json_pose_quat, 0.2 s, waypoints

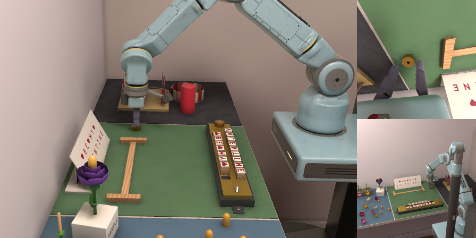R 636 76 35, 1 0 -100, -2 100 0, 38. Camera 559 1168 540, -4 -91 -41, -100 2 4
{"arm": {"position": [0.636, 0.076, 0.035], "rotation": [0.003, -0.009, 1.000, -0.002], "gripper": 0.038}}

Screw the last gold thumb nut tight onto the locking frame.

{"arm": {"position": [0.636, 0.074, 0.020], "rotation": [0.002, -0.025, 1.000, -0.001]}}
